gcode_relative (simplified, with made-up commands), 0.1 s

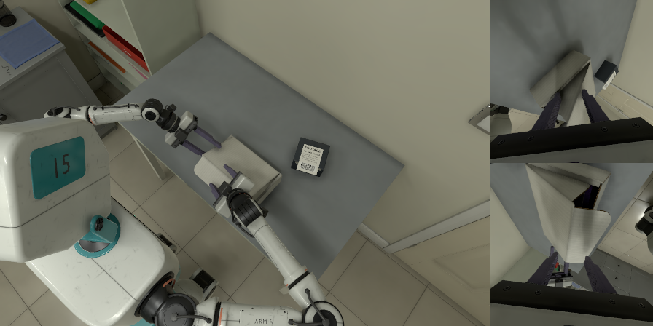R 415 -39 977, 32 68 -66, -93 7 -37, 67. L 499 75 909, 25 -72 -65, 77 -27 59, 53. Base. Camera 146 -348 1932, 34 26 -90, 61 -79 0

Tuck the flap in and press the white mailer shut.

T1 G91 G1 X1.0 Y6.5 Z-0.1
T2 G91 G1 X0.0 Y0.0 Z0.0 A0.0 B0.0 C0.0 S53.2
